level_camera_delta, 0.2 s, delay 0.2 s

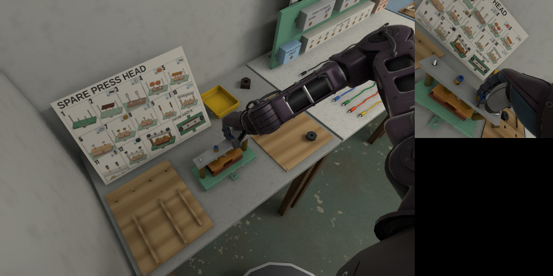R 38 611 432, 0 100 0, -58 0 82, 10, tips 13 27 105, 20 48 106, 6 51 106, -9 35 50, -18 34 45. Base. Camera 741, -5 81 58, 100 6 0

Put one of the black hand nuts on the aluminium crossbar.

R500500500500500500511t500496500i500509500m500505499r500499503l500499504 B500500500
